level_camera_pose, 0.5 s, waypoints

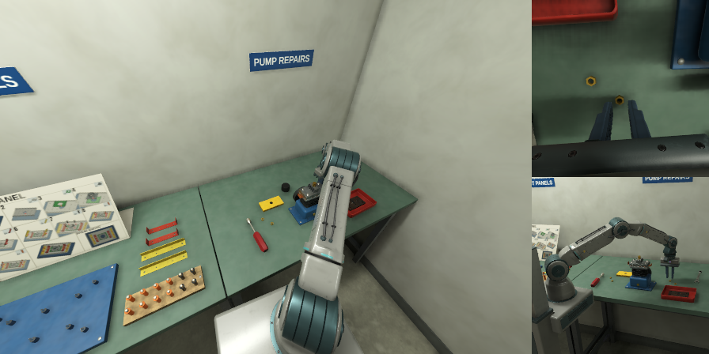R 313 690 729, 0 100 -1, -88 0 -48, 21. Base. Head -20 41. Camera 726, 0 66 76, 100 0 0
R578672432500600499412500452021 B500500500 E500500

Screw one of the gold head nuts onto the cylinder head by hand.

R579680432500600500412500453021
